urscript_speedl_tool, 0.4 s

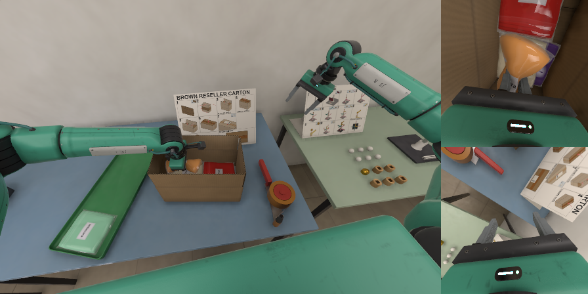R 315 383 562, -28 95 13, -78 -30 55, 80. L -154 569 394, 1 98 20, -1 20 -98, 15. Base. Head -11 49. Camera 698, 0 75 66, 100 0 0

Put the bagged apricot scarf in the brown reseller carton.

speedl(in_tool([0.000, 0.000, 0.000, 0.00, 0.00, 0.00]), a=5) # right
rq_move(70) # right
speedl(in_tool([-0.011, 0.032, 0.081, -0.07, -0.01, 0.00]), a=5) # left
rq_move(127) # left
set_base([0.000, 0.000, 0.000])
set_head([0.00, 0.00])
